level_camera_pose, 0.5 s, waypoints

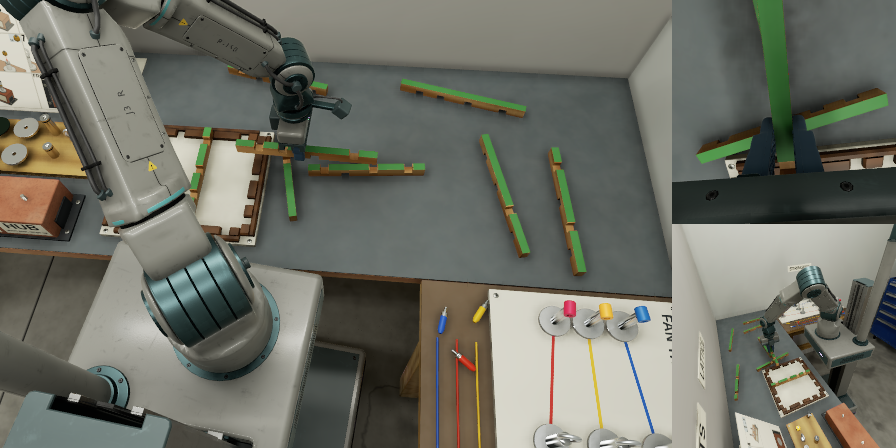R -83 830 592, 1 100 0, -12 0 -99, 14. Base. Camera 1762, -1 89 46, 100 2 0
R479708398501600500488500401014 B500500500

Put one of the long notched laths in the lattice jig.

R441708395500600500490500400000
